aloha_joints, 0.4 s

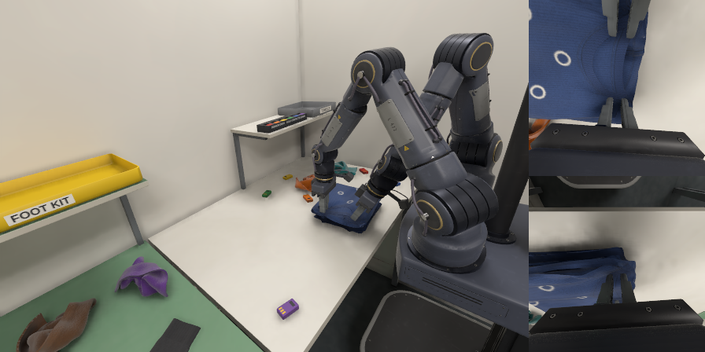R joints -76 52 -21 124 -62 17 114, 318 68 62, 45 3 -89, -8 100 -1, 13. L joints -35 45 -23 106 -4 36 26, 435 82 60, 1 -1 -100, -9 100 -1, 14. Torso joints 431. Base. Camera 36 784 563, 64 -65 -41, -73 -67 -9
[-0.605, 0.793, -0.398, 1.852, -0.073, 0.633, 0.456, 0.13, -1.328, 0.911, -0.373, 2.163, -1.074, 0.296, 1.983, 0.12, 0.431, 0.000, 0.000, 0.000]

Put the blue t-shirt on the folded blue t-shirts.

[-0.654, 0.845, -0.388, 1.807, -0.058, 0.651, 0.511, 0.13, -1.379, 0.918, -0.498, 2.243, -1.151, 0.174, 2.037, 0.12, 0.431, 0.000, 0.000, 0.000]
